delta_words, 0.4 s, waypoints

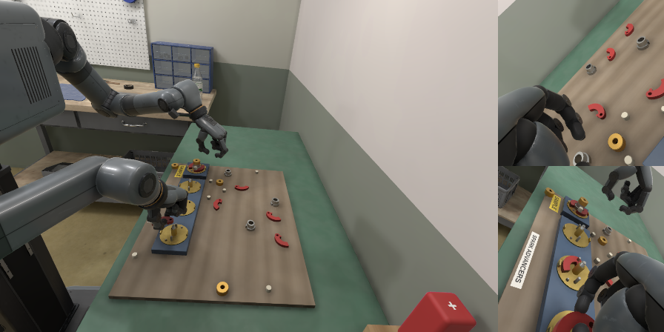R -161 443 452, 1 100 2, 33 -2 94, 3, tips 17 31 107, 25 57 109, 6 44 65, -13 41 58. L -87 405 743, 0 100 0, -97 0 25, 12, tips 17 -26 107, 26 -66 109, 6 -44 74, -13 -41 66. Base. Camera 512, 5 51 86, 100 -10 0

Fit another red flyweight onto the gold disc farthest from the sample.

R right 5 down 18 away 19 ccw 3 close 3t501504498i500496497m500501498r500500499 L left 1 open 1t500500500i500501500m500500500r500500499 B500500500
